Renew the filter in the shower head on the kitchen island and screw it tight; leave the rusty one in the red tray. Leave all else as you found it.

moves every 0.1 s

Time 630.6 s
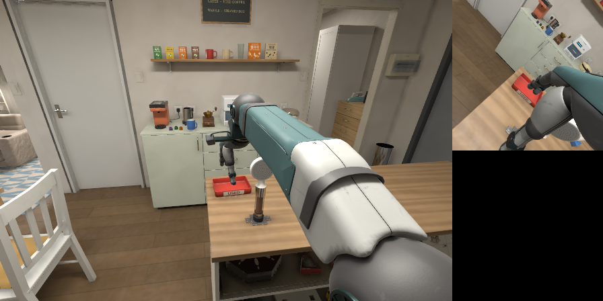C523 R504570387499600500476500597096t515488623i521606624m504606625e536538276

hold
B505500498
B517500494
B532500488
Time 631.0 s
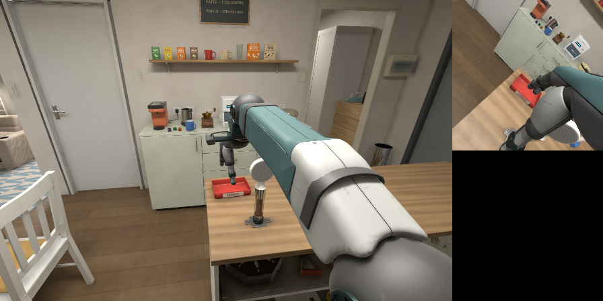C523 R504570387499600500476500597096t515488623i521606624m504606625e536538275

B546499483
B553499480
B554499481
B548499483
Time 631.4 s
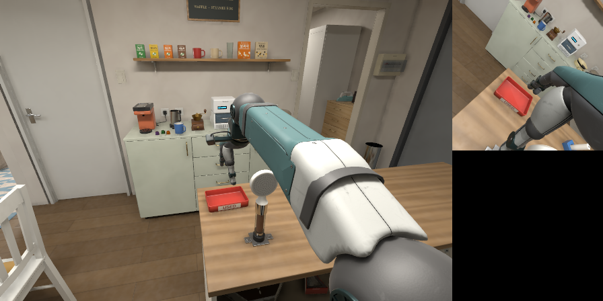C523 R504570387500600500476500597096t515488623i521606624m504606625e537538273

B537499487
B523500493
hold
hold
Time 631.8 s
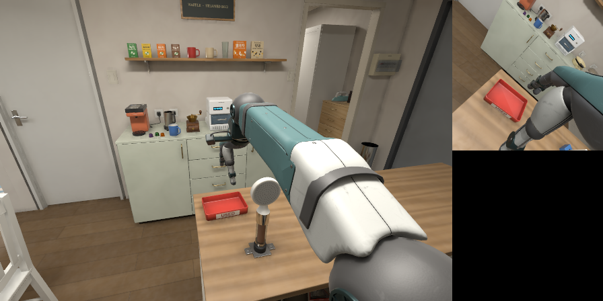C523 R504570387500600500476500597096t515488623i521606624m504606625e536538276

hold
hold
hold
hold
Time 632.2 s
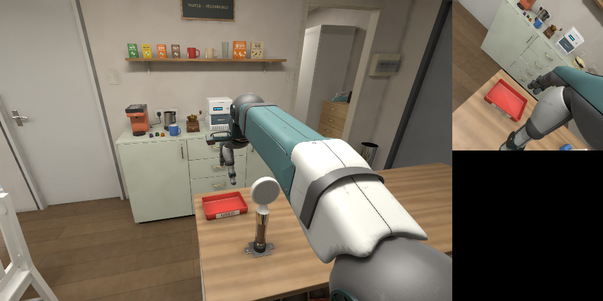C523 R504570387499600500476500597096t515488623i521606624m504606625e536538276

hold
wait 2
Re500496499
R500501500
Re500492498
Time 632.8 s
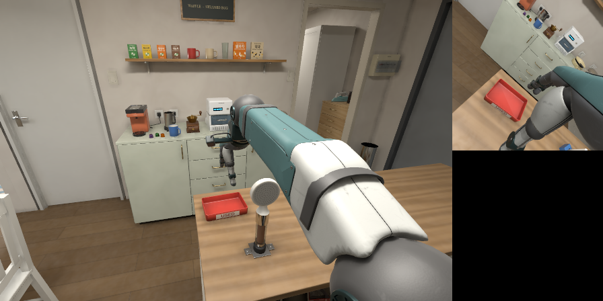C523 R504571387499600500476500597096t515488623i521606624m504606625e536538276

Re501490498
Re501488498
Re501488498
Re500487498
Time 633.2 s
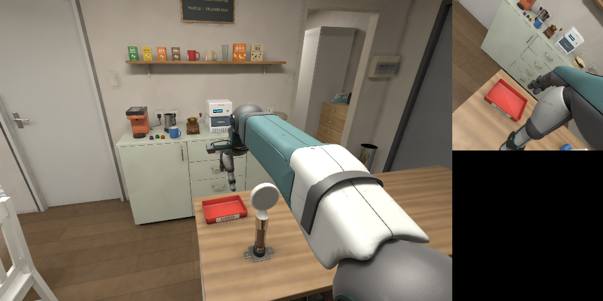C523 R504576387499600500476500597096t515488623i521606624m504606625e536538275

Re500485498
Re500484498
Re500483499
Re500482499
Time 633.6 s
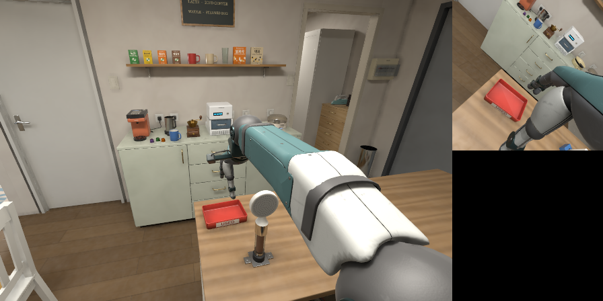C523 R504583387499600500476500597096t515488623i521606624m504606625e537538274

Re500481499
Re500480500
Re500479500
Re500479501
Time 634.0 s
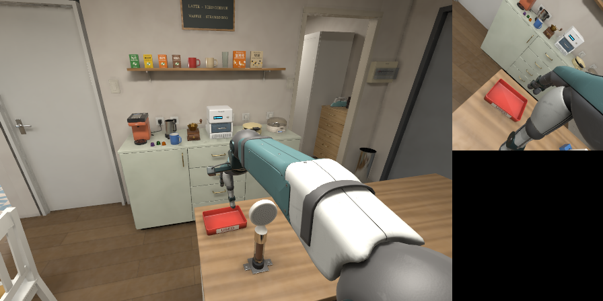C523 R504591387500600500476500597096t515488623i521606624m504606625e537538274

Re500480501
Re500480502
Re499480502
Re499480503
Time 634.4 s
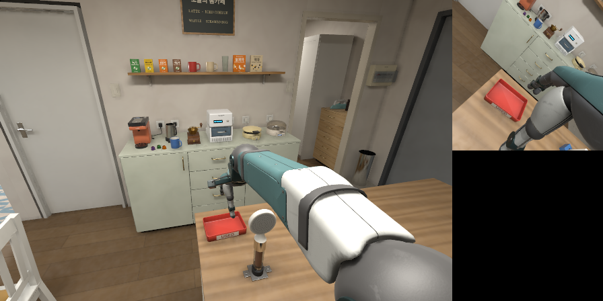C523 R504600387500600500476500597096t515488623i521606624m504606625e536538275

Re499480503
Re499480504
Re499480504
Re499480504
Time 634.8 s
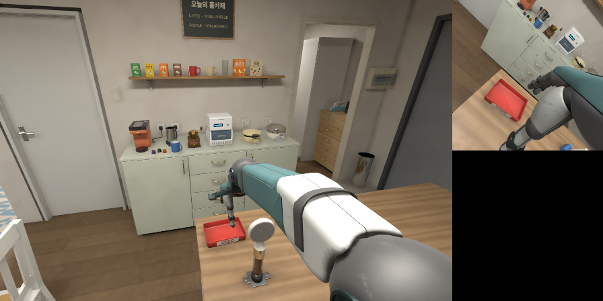C523 R504609387500600500476500597096t515488623i521606624m504606625e536538276

Re499480505
Re499480506
Re498480506
Re498480507
